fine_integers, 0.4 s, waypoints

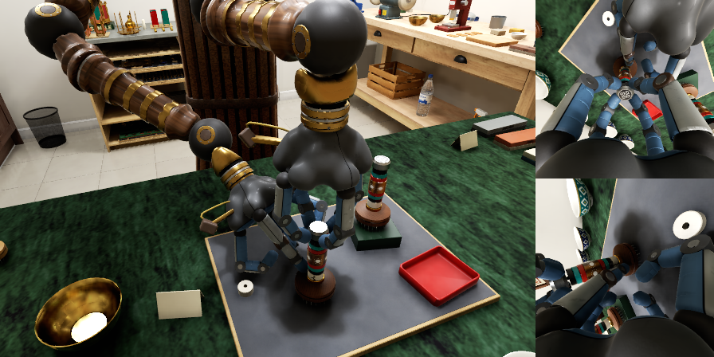R 827 224 62, 53 59 -61, -80 11 -59, 16, tips 0 -1 179, 35 0 132, 0 34 132, -34 0 132. L 852 247 165, 0 0 -100, -90 -44 0, 27, tips 0 23 178, 22 0 177, 1 -23 178, -24 0 178. Base. Camera 1256 189 527, -83 -4 -55, -2 100 -3
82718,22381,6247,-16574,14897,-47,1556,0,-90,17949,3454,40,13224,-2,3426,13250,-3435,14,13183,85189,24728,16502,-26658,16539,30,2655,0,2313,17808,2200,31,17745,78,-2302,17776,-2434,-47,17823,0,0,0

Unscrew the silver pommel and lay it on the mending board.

82711,22406,5770,-16624,14961,-23,1343,0,176,17731,3463,41,13215,3,3437,13241,-3443,13,13174,85240,24690,16400,-30971,5381,-4,1178,0,974,17107,249,-20,16651,-175,-290,16672,-243,46,16627,-1,0,2
